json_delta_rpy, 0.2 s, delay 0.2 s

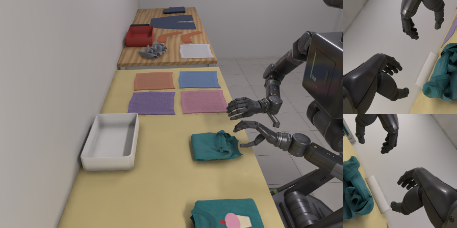R 384 -81 124, 92 0 -40, 34 56 76, 50, tips 15 14 124, 21 79 125, 4 79 126, -13 80 122, -28 82 109. L 385 82 124, 92 1 -40, -34 55 -76, 50, tips 15 -14 124, 21 -79 125, 4 -80 125, -13 -80 121, -27 -82 109. Base. Camera 661 999 823, 0 -85 -53, -100 2 -3

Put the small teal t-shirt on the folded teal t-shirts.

{"right": {"position": {"x": 10.8, "y": 1.4, "z": 8.6}, "rotation": {"roll": -0.1, "pitch": 6.4, "yaw": 0.1}}, "left": {"position": {"x": 11.2, "y": -0.5, "z": 8.8}, "rotation": {"roll": 0.1, "pitch": 6.6, "yaw": 0.4}}}
